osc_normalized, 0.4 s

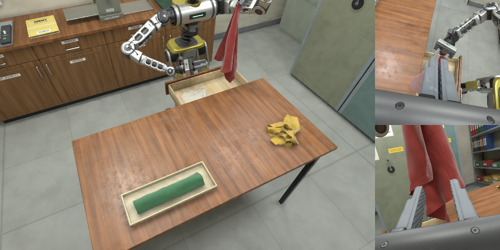R 410 -103 1001, 34 92 21, 94 -35 2, 37. L 449 69 1337, 0 -79 -61, -100 0 0, 2. Base. Camera 1453 -721 1845, -58 28 -76, 43 90 1

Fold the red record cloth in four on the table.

[-0.127, 0.181, 0.004, 0.187, -0.042, -0.215, 0.33, 0.000, 0.000, 0.000, 0.000, 0.000, 0.000, 1.00, 0.000, 0.000, 0.000]
